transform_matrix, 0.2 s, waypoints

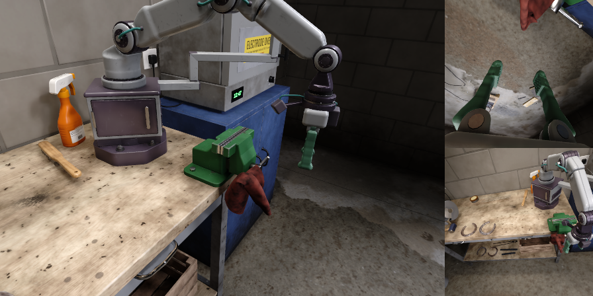R 354 424 138, 1 0 -100, -84 54 -1, 60. Camera 846 99 447, -85 21 -47, 22 98 4
matrix: -0.537 -0.844 0.007 0.354 -0.844 0.537 0.000 0.424 -0.004 -0.006 -1.000 0.138; gripper: 0.060

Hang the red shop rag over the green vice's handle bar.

done
